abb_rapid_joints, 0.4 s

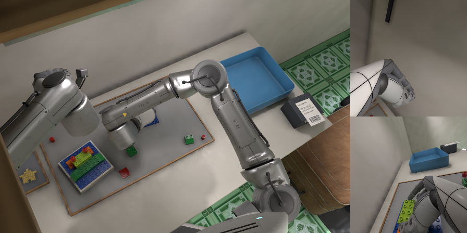R joints 100 31 -102 93 -117 107 23, 656 -140 73, 75 -17 -64, -24 -97 -3, 39, tips 12 13 134, 17 87 136, 7 48 68, -11 47 60. L joints 132 58 -107 102 -112 60 -28, 697 83 378, 63 -53 -57, -64 -77 0, 0, tips 17 -43 133, 19 -56 136, 7 -47 74, -11 -45 66. Torso joints 549. Camera 160 162 1065, 33 -35 -88, -56 -82 12
T_ROB_R: MoveAbsJ [100.0,31.2,-102.1,93.3,-116.8,106.7,22.6], vmax, fine, tool0;
T_ROB_R: g_MoveTo 38.5;
T_ROB_R: Set_thumb [12.4,12.8,134.1];
T_ROB_R: Set_index [16.8,86.6,135.6];
T_ROB_R: Set_middle [7.0,48.5,67.6];
T_ROB_R: Set_ring [-10.7,46.8,60.2];
T_ROB_L: MoveAbsJ [132.4,58.2,-106.6,102.1,-111.9,59.7,-28.3], vmax, fine, tool0;
T_ROB_L: g_MoveTo 0.0;
T_ROB_L: Set_thumb [17.3,-42.9,133.5];
T_ROB_L: Set_index [18.6,-55.9,135.5];
T_ROB_L: Set_middle [6.6,-47.1,74.0];
T_ROB_L: Set_ring [-11.1,-44.8,65.6];
Set_torso [548.5];

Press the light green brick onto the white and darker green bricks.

T_ROB_R: MoveAbsJ [100.4,30.5,-103.7,92.5,-115.8,105.0,22.8], vmax, fine, tool0;
T_ROB_R: g_MoveTo 23.6;
T_ROB_R: Set_thumb [14.2,31.9,132.0];
T_ROB_R: Set_index [18.5,67.5,132.5];
T_ROB_R: Set_middle [7.0,48.5,68.0];
T_ROB_R: Set_ring [-10.7,46.2,60.3];
T_ROB_L: MoveAbsJ [132.3,58.2,-106.7,102.3,-112.0,59.7,-28.1], vmax, fine, tool0;
T_ROB_L: Set_thumb [18.3,-45.7,132.6];
T_ROB_L: Set_index [18.9,-52.0,134.3];
T_ROB_L: Set_middle [6.6,-47.1,74.2];
T_ROB_L: Set_ring [-11.1,-44.2,66.2];
Set_torso [549.7];
